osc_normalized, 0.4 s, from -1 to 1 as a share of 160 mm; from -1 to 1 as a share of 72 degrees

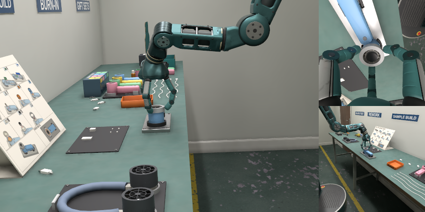R 490 183 74, 0 0 -100, -92 38 0, 58, tips 0 -37 152, 32 19 152, -32 19 152. Base. Camera -289 1327 379, 54 -81 -21, -84 -54 -5

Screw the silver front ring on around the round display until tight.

[0.003, 0.000, 0.002, -0.002, -0.003, 0.059, 0.50, 0.000, 0.076, -0.027, -0.102, -0.064, -0.045, 0.108, -0.061, -0.045, 0.000, 0.000, 0.000]
